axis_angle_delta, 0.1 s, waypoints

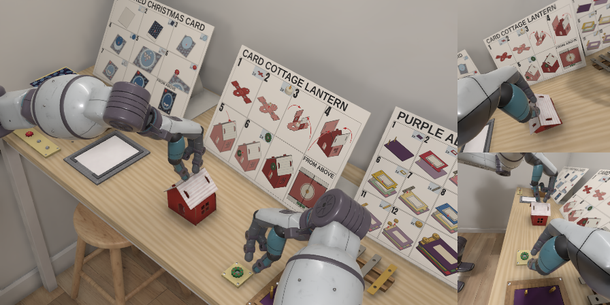R 744 -230 56, -38 14 -92, 30 95 3, 2, tips 21 42 153, 24 74 155, 9 54 93. L 780 23 127, 2 -14 -99, -99 -15 0, 2, tips 21 -42 153, 24 -74 155, 9 -54 93. Base. Camera 150 -786 1006, 53 57 -63, 73 -68 0

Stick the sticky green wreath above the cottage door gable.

right position: -0.1 0.1 0.1; gripper: 0.2; thumb: 0.0 0.0 -0.1; index: 0.0 0.1 0.1; middle: 0.0 0.0 0.0
left position: 0.0 0.0 -0.5; rotation: -0.91 0.22 -0.34 0.3; gripper: 0.2; thumb: 0.0 0.0 0.0; index: 0.0 0.0 -0.1; middle: 0.0 -0.1 -0.1
base: 0.0 0.0 0.0
